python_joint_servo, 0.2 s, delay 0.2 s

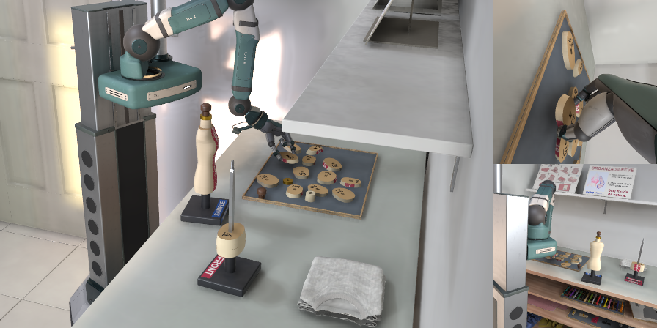R joints -43 57 128 -57 -53, 421 316 44, 64 -6 -77, 12 99 1, 33, tips 17 13 124, 15 77 125, 6 44 69. Torso joints 730. Base. Camera 1542 -1178 861, -60 68 -42, 74 67 3
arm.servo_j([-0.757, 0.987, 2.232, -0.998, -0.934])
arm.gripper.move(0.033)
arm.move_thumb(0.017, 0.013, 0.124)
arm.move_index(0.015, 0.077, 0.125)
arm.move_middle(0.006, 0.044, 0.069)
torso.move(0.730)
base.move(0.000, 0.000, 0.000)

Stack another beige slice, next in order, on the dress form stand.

arm.servo_j([-0.744, 0.913, 2.276, -0.967, -0.934])
arm.gripper.move(0.018)
arm.move_thumb(0.016, 0.017, 0.124)
arm.move_index(0.016, 0.073, 0.125)
